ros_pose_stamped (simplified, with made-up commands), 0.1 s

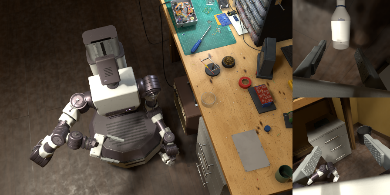R 445 -44 819, 39 88 -29, 91 -41 -1, 104. L 300 246 102, -10 -4 -99, -28 96 -1, 68. Camera 1129 65 2459, -50 5 -86, 23 97 -8
right_pose: {position: {x: 0.4446, y: -0.0444, z: 0.8192}, orientation: {x: -0.675, y: -0.436, z: -0.497, w: 0.328}}
right_gripper: {position: 0.1040}
left_pose: {position: {x: 0.3002, y: 0.2455, z: 0.1020}, orientation: {x: 0.139, y: -0.989, z: 0.013, w: 0.050}}
left_gripper: {position: 0.0676}

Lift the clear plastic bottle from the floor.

right_pose: {position: {x: 0.4445, y: -0.0445, z: 0.8189}, orientation: {x: -0.675, y: -0.436, z: -0.497, w: 0.328}}
left_pose: {position: {x: 0.2980, y: 0.2449, z: 0.0915}, orientation: {x: 0.212, y: -0.973, z: 0.020, w: 0.085}}
left_gripper: {position: 0.0818}
